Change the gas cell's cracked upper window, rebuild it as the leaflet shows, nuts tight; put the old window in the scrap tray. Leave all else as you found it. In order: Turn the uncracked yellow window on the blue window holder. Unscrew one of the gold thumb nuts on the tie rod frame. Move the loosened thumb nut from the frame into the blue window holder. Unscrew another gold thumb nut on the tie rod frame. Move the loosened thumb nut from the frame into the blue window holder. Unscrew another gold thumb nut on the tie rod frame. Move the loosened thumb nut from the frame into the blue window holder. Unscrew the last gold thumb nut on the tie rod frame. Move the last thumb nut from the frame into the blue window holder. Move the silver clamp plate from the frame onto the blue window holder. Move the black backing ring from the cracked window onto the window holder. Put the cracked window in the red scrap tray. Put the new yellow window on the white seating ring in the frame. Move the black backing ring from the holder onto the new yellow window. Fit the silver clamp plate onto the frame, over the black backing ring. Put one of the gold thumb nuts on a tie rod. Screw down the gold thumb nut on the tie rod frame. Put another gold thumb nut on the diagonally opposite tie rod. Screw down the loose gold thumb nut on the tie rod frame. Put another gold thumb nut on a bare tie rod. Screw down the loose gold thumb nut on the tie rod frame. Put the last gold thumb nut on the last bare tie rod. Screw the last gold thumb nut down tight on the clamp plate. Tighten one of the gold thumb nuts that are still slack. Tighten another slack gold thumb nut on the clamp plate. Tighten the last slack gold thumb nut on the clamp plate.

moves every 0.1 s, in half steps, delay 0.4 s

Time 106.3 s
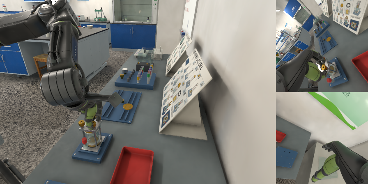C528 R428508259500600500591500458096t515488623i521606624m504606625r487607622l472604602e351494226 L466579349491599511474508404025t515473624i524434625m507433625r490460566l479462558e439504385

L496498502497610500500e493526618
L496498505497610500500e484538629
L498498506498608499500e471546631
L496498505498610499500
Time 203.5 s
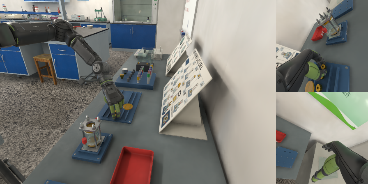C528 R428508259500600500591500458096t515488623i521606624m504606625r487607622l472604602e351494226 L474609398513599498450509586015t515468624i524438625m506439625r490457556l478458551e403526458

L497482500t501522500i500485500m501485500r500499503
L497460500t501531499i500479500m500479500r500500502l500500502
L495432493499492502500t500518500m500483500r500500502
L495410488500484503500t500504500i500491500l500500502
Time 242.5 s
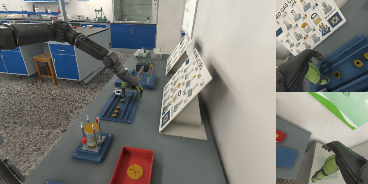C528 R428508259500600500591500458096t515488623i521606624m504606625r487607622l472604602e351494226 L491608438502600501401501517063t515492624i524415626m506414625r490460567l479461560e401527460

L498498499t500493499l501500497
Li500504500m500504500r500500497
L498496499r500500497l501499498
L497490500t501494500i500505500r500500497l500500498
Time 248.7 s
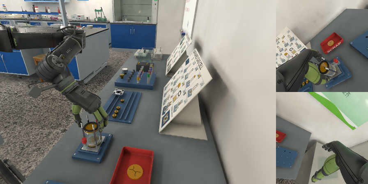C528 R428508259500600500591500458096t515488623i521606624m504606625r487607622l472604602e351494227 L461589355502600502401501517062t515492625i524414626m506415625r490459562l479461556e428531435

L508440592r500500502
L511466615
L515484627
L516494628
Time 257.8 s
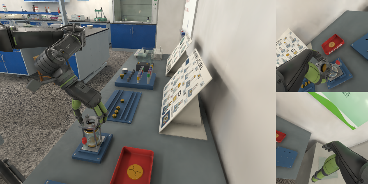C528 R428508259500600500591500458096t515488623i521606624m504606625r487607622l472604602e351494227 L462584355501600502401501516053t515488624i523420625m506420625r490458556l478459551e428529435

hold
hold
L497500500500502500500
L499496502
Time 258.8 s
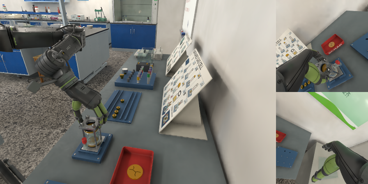C528 R428508259500600500591500458096t515488623i521606624m504606625r487607622l472604602e351494227 L462585355502600501401502517053t515488624i523420625m506420625r490458556l478459551e427530435

hold
hold
L499500502500502503500
L499496502
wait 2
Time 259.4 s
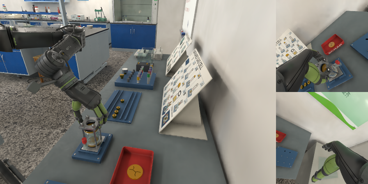C528 R428508259500600500591500458096t515488623i521606624m504606625r487607622l472604602e351494227 L462585355502600501402502517053t515488624i523420625m506420625r490458556l478459551e427530435

hold
L499502502
L499504502
L499506502
hold
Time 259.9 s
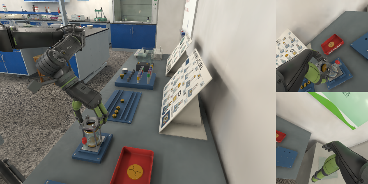C528 R428508259500600500591500458096t515488623i521606624m504606625r487607622l472604602e351494227 L462585355501600501402501518053t515488624i523420625m506420625r490458556l478459551e427530436

hold
hold
L498502499t500490499i500504500m500504500
L498504499t500501500i500501500m500501500
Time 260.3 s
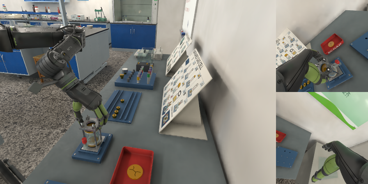C528 R428508259500600500591500458096t515488623i521606624m504606625r487607622l472604602e351494227 L462586356501600501402501518053t515488624i523420625m506420625r490458556l478459551e427530436

L497502500t500502500i500498500m500498500
L497500500t500504500i500496500m500496500
Lt500507500i500491500m500491500r500501502l500501501
Lr500501506l501503503
Lt500503500r500501505l501502505
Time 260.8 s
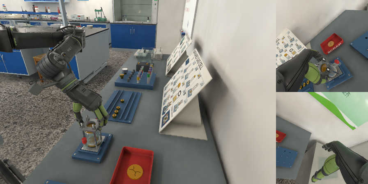C528 R428508259500600500591500458096t515488623i521606624m504606625r487607622l472604602e351494227 L462587355501600501402501518055t515490624i524420625m506420625r490458556l478459551e427531436

L497494500t500492500i500507500m500507500r500501508l501501507e501494498
L497476500501502498500t500487500i500513500m500512500e502482501
L499454504501504498500t500488500i500512500m500512500e496482507
L506436526501508498500t500499500i500512500m500512500e480478533
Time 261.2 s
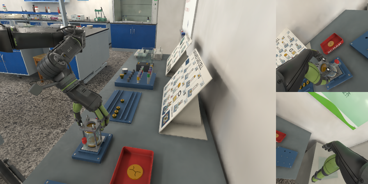C528 R428508259500600500591500458096t515488623i521606624m504606625r487607622l472604602e351494227 L462587356501600501402501518070t515496624i524411625m506411625r490459560l479461553e427531436

L515430556501516498500t500501500i500505500m500505500
L522446588501528498500t500495500r500500499
L526470610503538497500t500496500i500504500m500505500r499500500
L528500614502548494500t500488500i500505500
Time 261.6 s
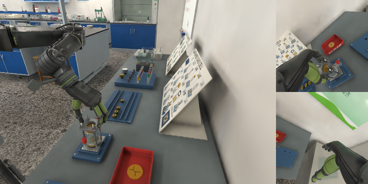C528 R428508259500600500591500458096t515488623i521606624m504606625r487607622l472604602e351494226 L462581356502600502402501520047t515485625i524423625m506423625r490460566l479461559e425527439

L528520606502554494500t500495500i500505500
L525546588502552491500t500495500m500502500
L518572565502550491500t500498500m500502500
L512590550501548493500t500491498i499504499m500505499r500499498l500500499
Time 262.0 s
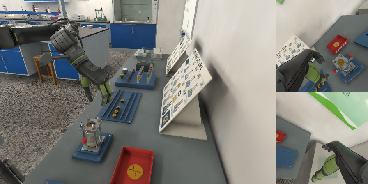C528 R428508259500600500591500458096t515488623i521606624m504606625r487607622l472604602e351494227 L467572376504600502409503542038t515482625i524429625m506429625r490460566l479461559e406525456

L508598533501540493500t500497500i500501500m500501500r501500500l500500501
L503592521501530493500i500499500m500498500l500500501
L499570510500520494500r500500501l500500501
L497544503500512497500
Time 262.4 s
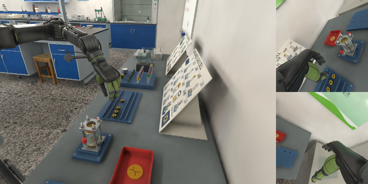C528 R428508259500600500591500458096t515488623i521606624m504606625r487607622l472604602e351494227 L472584394509600501433506574028t515476625i524433625m506433625r490460566l479461559e397526462

hold
L497500497
L497496500
hold
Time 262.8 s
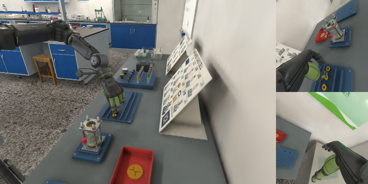C528 R428508259500600500591500458096t515488623i521606624m504606625r487607622l472604602e351494227 L474602399513599498449508585026t515473625i524433625m506433625r490460566l479461560e400527460

hold
L497508497
L497516497
L496518499
L496514499t500494500i500504500m500505500
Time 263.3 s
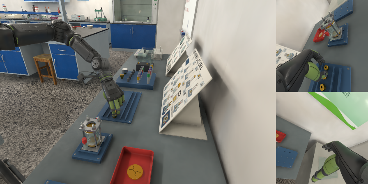C528 R428508259500600500591500458096t515488623i521606624m504606625r487607622l472604602e351494227 L474604399513599498450508586026t515474625i524433625m506432625r490460566l478461560e401527460

L497508497
L497502497500502500500t500494500i500504500m500505500
Lt500495500i500505500m500505500
Lt500495500m500505500
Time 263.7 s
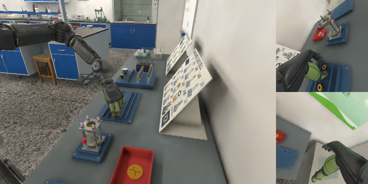C528 R428508259500600500591500458096t515488623i521606624m504606625r487607622l472604602e351494227 L474607398513599498450508586026t515474625i524433625m506432625r490460566l478461560e402528459

Lt500500499i500505500m500500499
Lt500497499i500501500m500502499
Lt500490497i499503499m500505498r500500499l500500499
L497490500500496500500t501483495i499505498m499508498r500500497l501500497
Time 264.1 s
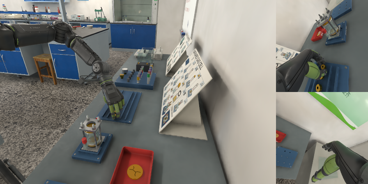C528 R428508259500600500591500458096t515488623i521606624m504606625r487607622l472604602e351494227 L473608398513599498450508586014t515467625i524439625m507438626r490460566l478461560e402528459

L498482499500492500500t501485496m499507498
L497476497500480500500t501487496r500500497l501499497
L497472497500466500500m500507497r500500497l501500497
L495470496501460498500i499506498l501500498
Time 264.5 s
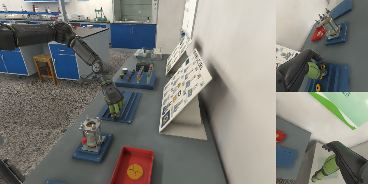C528 R428508259500600500591500458096t515488623i521606624m504606625r487607622l472604602e351494227 L473608398513599498450508586012t515466625i524440626m507439625r490460566l478461559e402528459

L497470495500458500500t500486495i499507497r500500497l500500498
L498468496500456500500t500484494m500508496l500500498
L498454493500446500500t501483494i498508497m500509496r500499497l500500498
L498438487501436498500l500499498
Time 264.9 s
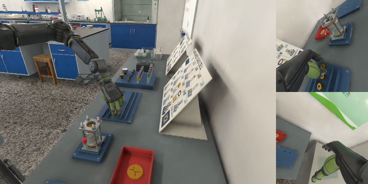C528 R428508259500600500591500458096t515488623i521606624m504606625r487607622l472604602e351494227 L473604398513599500438508578011t516465625i524440625m506439626r490460562l479460556e400527460

L497428485501432498500r500499498l500499498
L493422478500424500500r500499498
Re502498501 L489416470500414500500e576494449
L483416456502406501500r499499499l500499499e605480419
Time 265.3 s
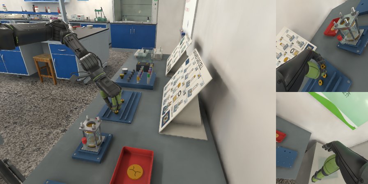C528 R428508259500600500591500458096t515488623i521606624m504606625r487607622l472604602e351494227 L473595397512599506412508547011t516465624i524440625m507439625r490460558l479460553e399526461

Re498496499 L473428434502398501500e626470379
L463450415503396503500e625468349
L460472415503410503500r500498500e594440349
L461488426503422503500e560418364
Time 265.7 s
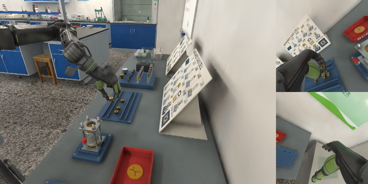C528 R428508259500600500591500458096t515488623i521606624m504606625r487607622l472604602e351494226 L472579392507599511401508489011t516465624i523440625m507439625r490459556l478459552e414525451

L464492437504426501500e537424371
L464506437503418503500e526446375
L466522439500408503500e515460378
L477528456500432500500e505472412
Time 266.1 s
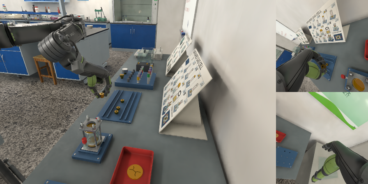C528 R429508259500600500591500458096t515488623i521606624m504606625r487607622l472604602e351494227 L465570375498599513432508427011t516465624i523440625m507439625r490457556l478458551e434513421

L490528481500466500500e501486450
L496520499e500496482
L497506503499498502500
hold
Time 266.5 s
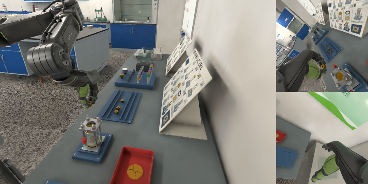C528 R428508259500600500591500458096t515488623i521606624m504606625r487607622l472604602e351494227 L458573362490599511487509401011t516465624i523440625m507439625r490457556l478458551e438503398

hold
L498502499
L498506499
L499506502
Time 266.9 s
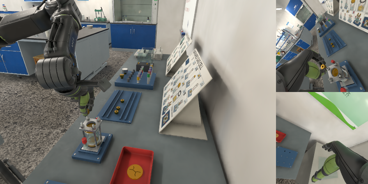C528 R428508259500600500591500458096t515488623i521606624m504606625r487607622l472604602e351494227 L457576361489599510495509401011t516465624i523440625m507439625r490457556l478458551e438503396

L499504502
L499504502
L497506500
hold
